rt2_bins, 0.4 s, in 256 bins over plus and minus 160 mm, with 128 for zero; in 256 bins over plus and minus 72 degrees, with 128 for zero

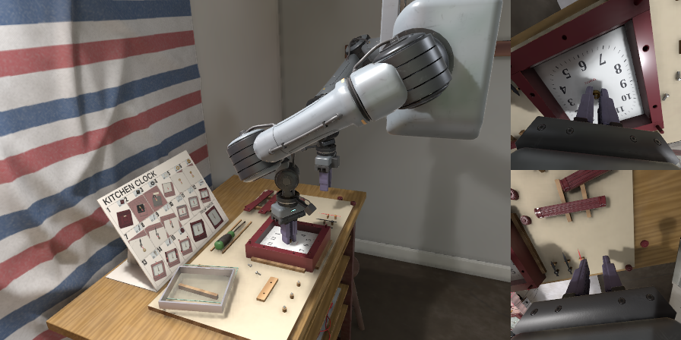R 326 -270 117, 0 0 -100, -3 -100 0, 26. L 366 2 51, 0 0 -100, 55 83 0, 14. Base. Camera -9 960 697, 41 -83 -37, -90 -42 -6

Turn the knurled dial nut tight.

0 128 128 128 128 128 128 184 128 128 127 128 128 37 255 128 128 128
